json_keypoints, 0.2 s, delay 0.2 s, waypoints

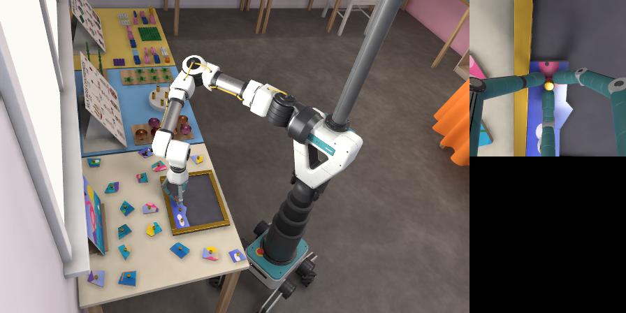R 398 -373 31, 0 0 -100, -58 81 0, 12, tips 0 -10 200, 11 7 199, -12 8 200. Base. Camera 1061 311 1328, -58 -39 -72, -67 72 16
{"arm": {"points": [398.2, -372.4, 150.9, 407.2, -385.7, 30.9, 388.3, -359.5, 30.9], "thumb": [0.0, -10.5, 199.7], "index": [11.0, 6.9, 199.4], "middle": [-11.9, 7.6, 199.7]}, "base": [0.0, 0.0, 0.000]}

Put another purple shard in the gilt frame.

{"arm": {"points": [397.5, -372.7, 156.0, 409.0, -389.0, 36.0, 385.6, -357.0, 36.0], "thumb": [0.0, -17.2, 199.8], "index": [14.6, 8.7, 199.4], "middle": [-15.2, 9.3, 199.8]}, "base": [0.0, 0.2, 0.000]}
